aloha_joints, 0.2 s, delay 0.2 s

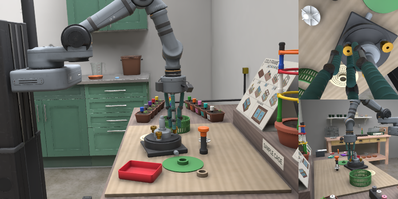R joints 22 -32 52 109 -5 22 -168, 559 2 109, 0 0 -100, -14 -99 0, 24. Torso joints 884. Base. Camera 514 -1223 439, -4 98 -18, 100 4 -4
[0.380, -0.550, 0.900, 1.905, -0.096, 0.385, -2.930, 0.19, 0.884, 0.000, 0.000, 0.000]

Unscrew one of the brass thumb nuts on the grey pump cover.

[0.380, -0.549, 0.898, 1.904, -0.096, 0.388, -2.936, 0.31, 0.884, 0.000, 0.000, 0.000]
